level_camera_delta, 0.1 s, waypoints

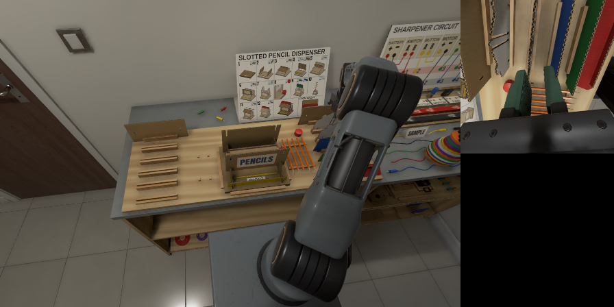R 419 568 571, 23 97 5, 42 -5 -90, 20. Base. Head -8 55. Camera 753, 0 82 57, 100 0 0

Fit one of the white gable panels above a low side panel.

R524506511505524499500 B500500500 E496499
